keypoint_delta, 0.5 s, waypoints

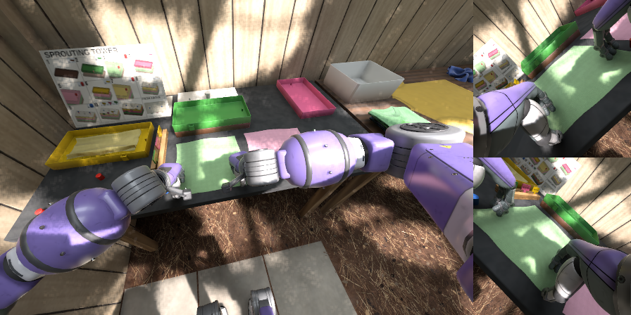R 8 465 290, 5 100 3, -38 -1 93, 40, tips 15 19 125, 21 74 125, 4 74 125, -13 75 122. L -188 465 250, -6 100 1, 7 2 -100, 40, tips 15 -19 124, 21 -74 125, 4 -74 126, -12 -74 122. Base. Camera 480, 0 78 63, 100 0 0

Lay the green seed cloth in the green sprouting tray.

R500503500496500509503501491t500506500i500494500m500495500r500494500 L500503501500499507501501489t501494500i500504501m500505500r500506500 B500500500
